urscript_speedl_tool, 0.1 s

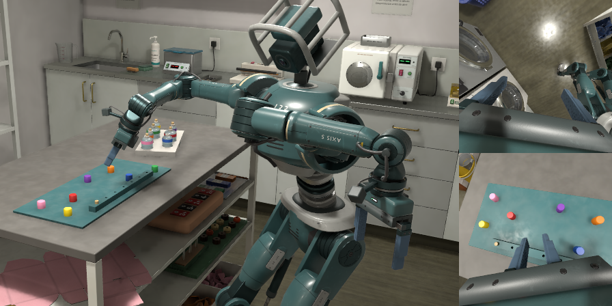R -364 586 1629, -49 87 -2, -5 0 100, 28. L 312 503 943, 0 100 0, -39 0 92, 110. Base. Camera 706, 1 32 95, 100 -4 0

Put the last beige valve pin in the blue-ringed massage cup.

speedl(in_tool([0.019, -0.220, 0.043, 0.19, 0.02, -0.19]), a=5) # right
rq_move(189) # right
speedl(in_tool([0.000, 0.000, 0.000, 0.00, 0.00, 0.00]), a=5) # left
rq_move(0) # left
set_base([0.000, 0.000, 0.00])
